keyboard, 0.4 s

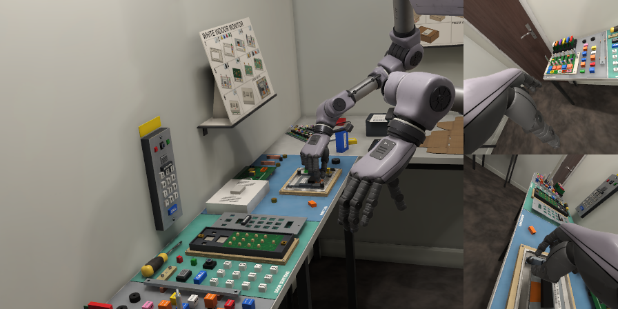R 217 655 1725, -2 100 -5, -65 -4 -76, 9, tips 15 30 124, 22 64 126, 5 44 70, -11 41 62, -27 38 56. L 204 423 908, 0 100 0, 93 0 36, 96, tips 15 12 123, 26 -105 124, 5 -106 125, -16 -106 122, -40 -102 103. Base. Camera 706, -3 30 95, 99 11 0

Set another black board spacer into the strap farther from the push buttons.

R> a23 r6 w84 e13 l1 middle 0 0 1 ring 0 0 1 little 0 0 1
